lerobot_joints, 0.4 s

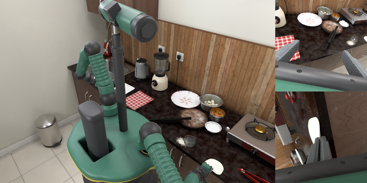R joints 114 98 40 123 -36 -19 9, 409 -391 879, 84 5 -55, -55 -3 -84, 2. L joints 91 13 -7 134 47 83 25, 222 389 1209, 77 -41 -49, -47 -88 0, 110. Torso joints 786. Base. Camera -427 -726 2016, 51 65 -56, 78 -63 -2
{"right_j1.pos": 113.7, "right_j2.pos": 98.2, "right_j3.pos": 40.0, "right_j4.pos": 123.0, "right_j5.pos": -36.1, "right_j6.pos": -18.8, "right_j7.pos": 9.0, "right_grip.pos": 2, "left_j1.pos": 90.5, "left_j2.pos": 13.4, "left_j3.pos": -7.4, "left_j4.pos": 134.4, "left_j5.pos": 46.7, "left_j6.pos": 82.8, "left_j7.pos": 24.9, "left_grip.pos": 100, "t1.pos": 785.8, "forward.pos": 0.0, "left.pos": 0.0, "turn_left.pos": 0.0}

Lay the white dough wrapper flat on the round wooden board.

{"right_j1.pos": 102.5, "right_j2.pos": 79.5, "right_j3.pos": 45.2, "right_j4.pos": 130.4, "right_j5.pos": -20.1, "right_j6.pos": -20.6, "right_j7.pos": 12.9, "right_grip.pos": 4, "left_j1.pos": 90.5, "left_j2.pos": 13.5, "left_j3.pos": -7.3, "left_j4.pos": 134.3, "left_j5.pos": 46.7, "left_j6.pos": 82.8, "left_j7.pos": 24.9, "left_grip.pos": 100, "t1.pos": 786.0, "forward.pos": 0.0, "left.pos": 0.0, "turn_left.pos": 0.0}
